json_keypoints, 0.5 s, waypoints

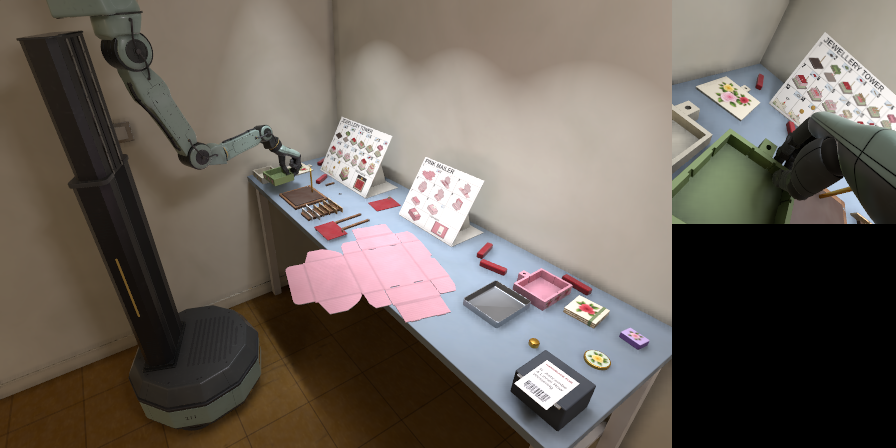R 546 392 78, 0 0 -100, 91 41 0, 1, tips 20 44 148, 31 65 150, 8 65 149, -14 52 67. Base. Camera 507 -1412 824, 12 86 -50, 99 -16 -5
{"arm": {"points": [545.0, 392.0, 197.6, 535.9, 387.5, 77.5, 555.4, 396.2, 77.6], "thumb": [19.7, 44.3, 148.0], "index": [30.8, 64.8, 149.8], "middle": [8.4, 64.7, 149.4], "ring": [-14.2, 52.2, 67.0]}, "base": [0.0, 0.0, 0.000]}

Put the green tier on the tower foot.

{"arm": {"points": [600.2, 305.4, 296.8, 588.5, 301.9, 177.0, 606.9, 309.8, 176.6], "thumb": [22.5, 66.3, 139.6], "index": [28.3, 53.5, 145.4], "middle": [7.2, 54.8, 144.2], "ring": [-14.3, 52.3, 67.1]}, "base": [0.0, 0.0, -0.001]}
